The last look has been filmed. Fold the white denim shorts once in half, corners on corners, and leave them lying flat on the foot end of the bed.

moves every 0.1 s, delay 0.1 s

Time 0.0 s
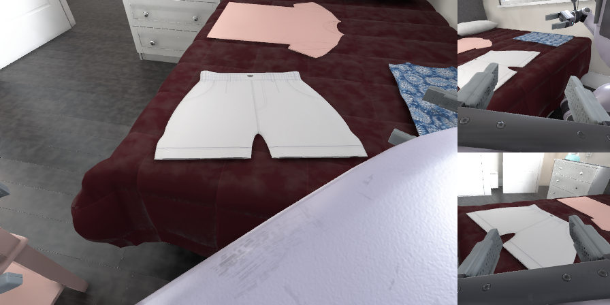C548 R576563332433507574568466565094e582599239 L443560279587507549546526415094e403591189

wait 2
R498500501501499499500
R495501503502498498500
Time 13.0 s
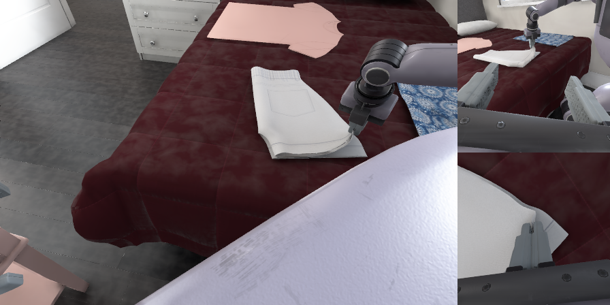C548 R581603366522594527578500437004e619531304 L443560279587507549546526415094e403591189

R501512497
R501513496
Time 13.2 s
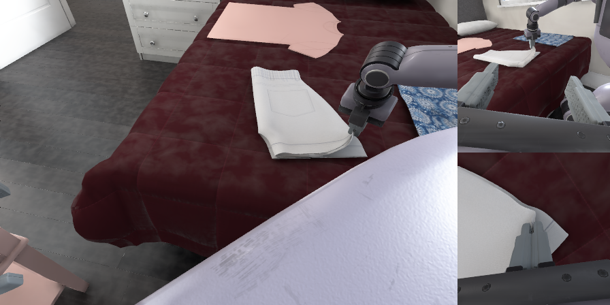C548 R582604366522594527578499437004e619531304 L443560280587507549546526415094e403591189

R501509496500500501528
R502506497
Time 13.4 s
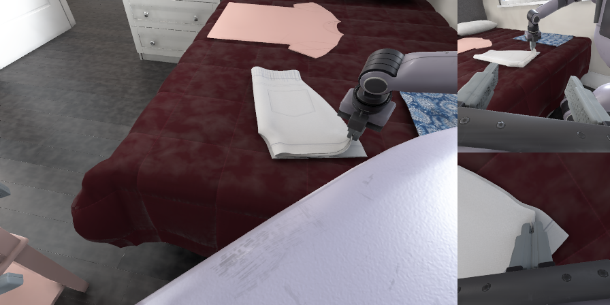C548 R582607365522594527578500437004e619531304 L443560279587507549546526415094e403591189

R503503498500501500540
R505502496500501499540
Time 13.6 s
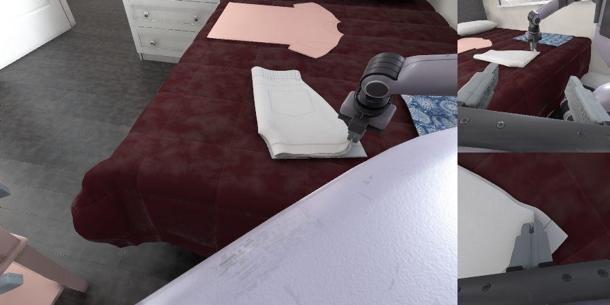C548 R582608365521594527578500437004e619531304 L443560279587507549546526415094e403591189

R508501493500500500540e505499493
R511500491500500500540e506495489
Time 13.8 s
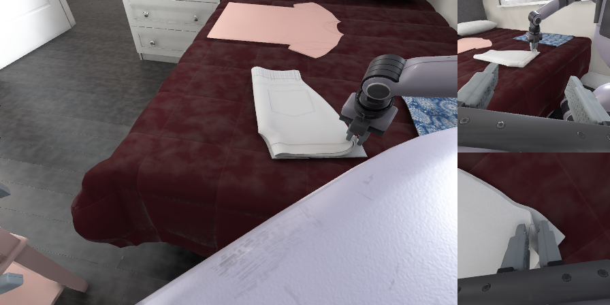C548 R583608364522594527578500437033e619531303 L443560279587507549546526415094e403591189

R513499490500500500540
R515500488500500500540
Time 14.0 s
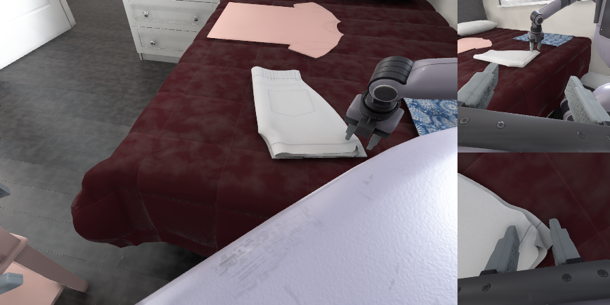C548 R586608362522594527578500437044e620530301 L443560279587507549546526415094e403591189

R515500488500500500540
R509500492500500500537
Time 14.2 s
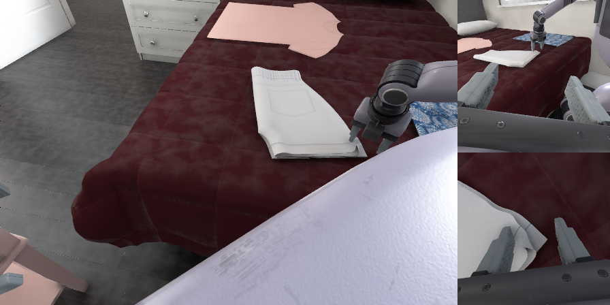C548 R589608359522594527578500437073e622527298 L443560279587507549546526415094e403591189

hold
hold
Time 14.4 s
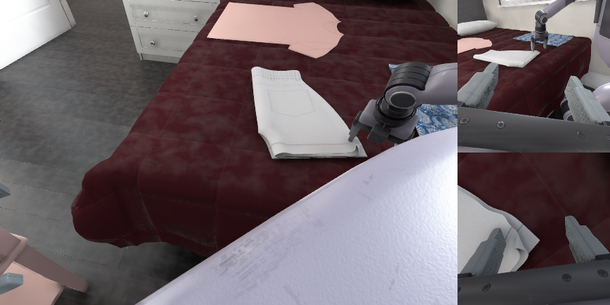C548 R591608358522594527578500437084e623525296 L443560280587507549546526415094e403591189

hold
hold
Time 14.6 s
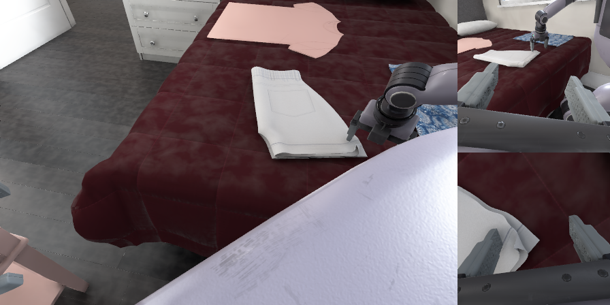C548 R591608358522594527578500437094e623525296 L443560279587507549546526415094e403591189

hold
R506500496497500496500
R512499491494500493492
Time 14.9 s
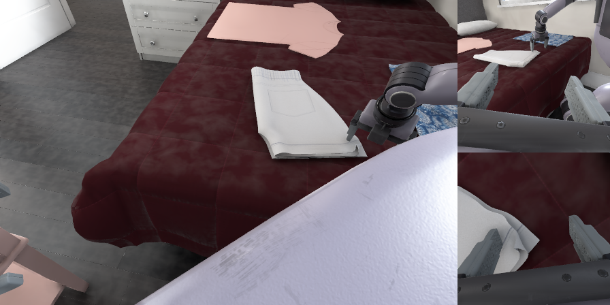C548 R591608358522594527578500437094e623525296 L443560279587507549546526415094e403591189

R514500489493500492500
R513500490493500492486
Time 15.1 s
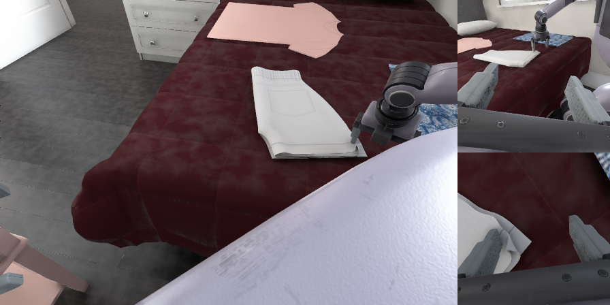C548 R594608355528594522577492437094e622526296 L443560279587507549546526415094e403591189

R511501491494500493500
R510501492495500494482
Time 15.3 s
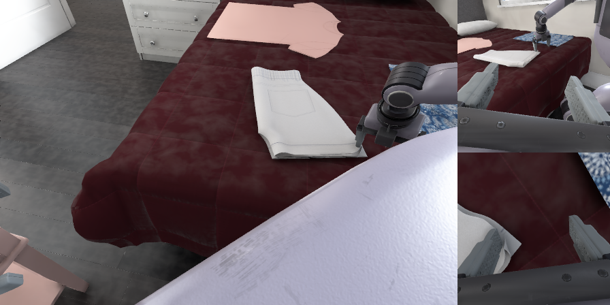C548 R596608353533593517577484438084e622526297 L443560279587507549546526415094e403591189

R509500492496500494500
R508498493496500495500
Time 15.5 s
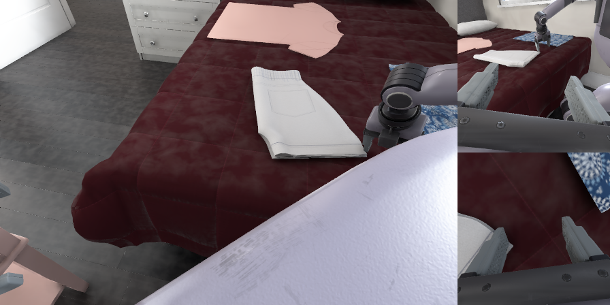C548 R598609352537592514576479438076e622526297 L443560279587507549546526415094e403591189

R507490494497500497500
R504480497500500500508
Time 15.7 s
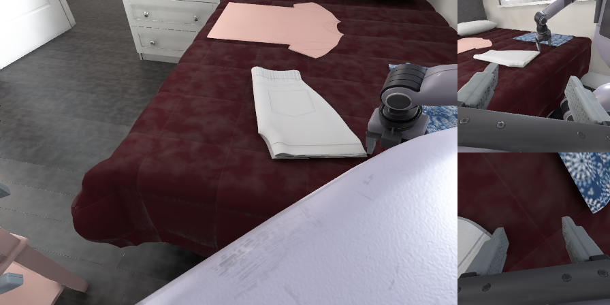C548 R600608350540591511575475439076e622526297 L443560279587507549546526415094e403591189

R495473505505500506500
R486470512509500511515
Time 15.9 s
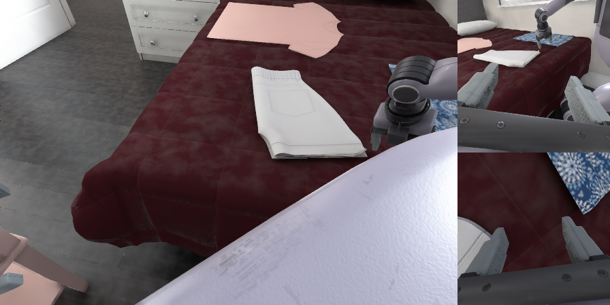C548 R601603350539591513575476439076e623524295 L443560279587507549546526415094e403591189

R481464516511500513500
R481459515510500512504
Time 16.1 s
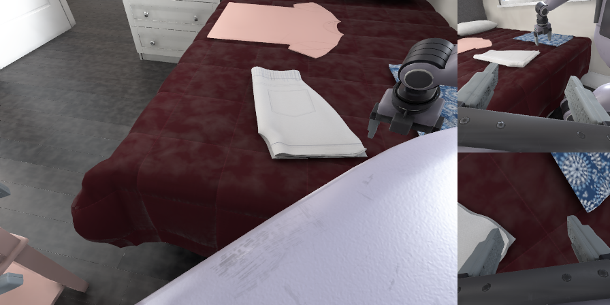C548 R597596353531593519577488437091e624522292 L443560279587507549546526415094e403591189

R486460511506500508500e503500490
R492466507e503503495
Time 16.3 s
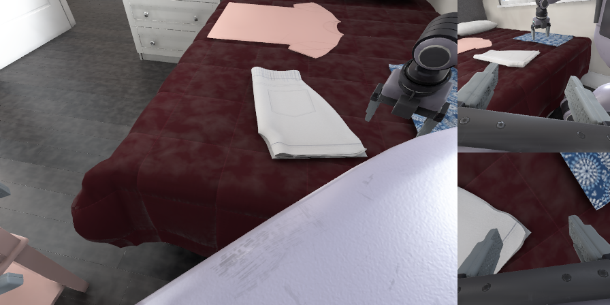C548 R593587356523594526578498437094e625520288 L443560279587507549546526415094e403591189

R496474505
R498482503500500500500
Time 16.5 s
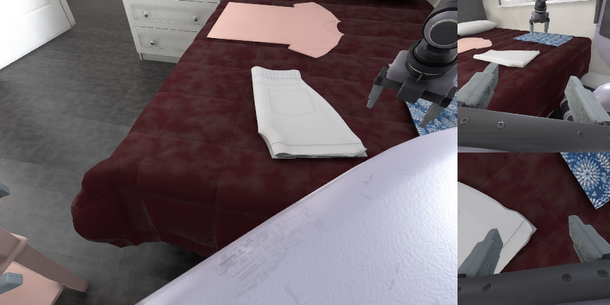C548 R592580357522594527578500437094e625520287 L443560279587507549546526415094e403591189

R499491501
hold
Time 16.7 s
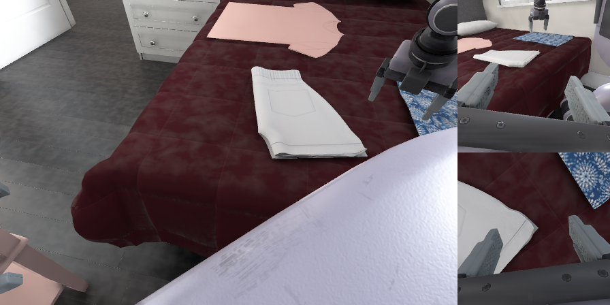C548 R592577357522594527578500437094e625521287 L443560279587507549546526415094e403591189

R500500500
hold
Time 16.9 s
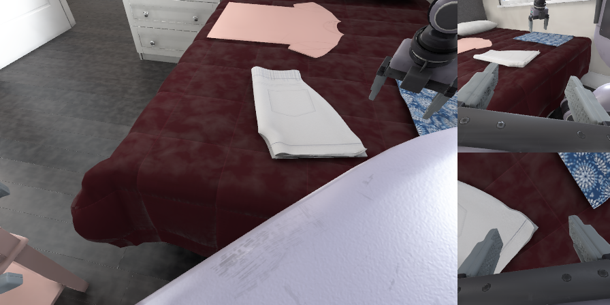C548 R592576357522594527578500437094e625521287 L443560279587507549546526415094e403591189

hold
hold
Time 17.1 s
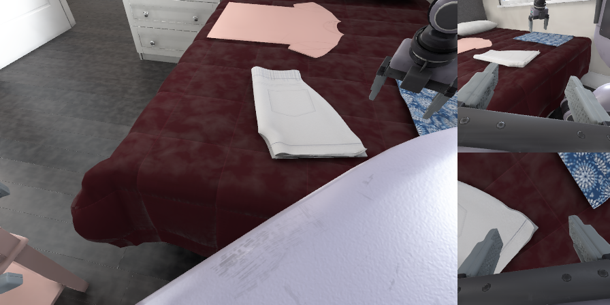C548 R592576357522594527578500437094e625521287 L443560279587507549546526415094e403591189

hold
hold
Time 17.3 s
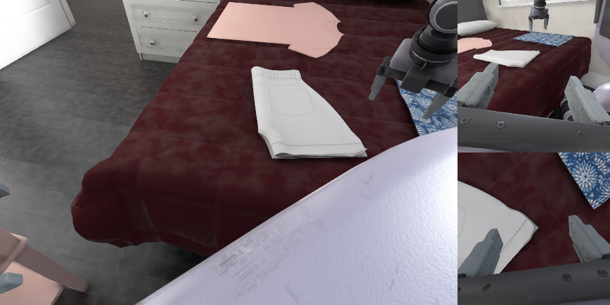C548 R592576357522594527578500437094e625521287 L443560279587507549546526415094e403591189

hold
hold
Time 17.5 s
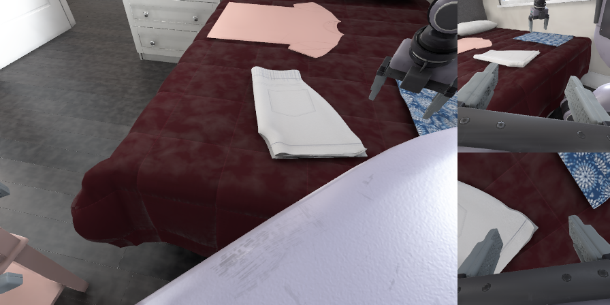C548 R592576357522594527578500437094e625521287 L443560279587507549546526415094e403591189

done
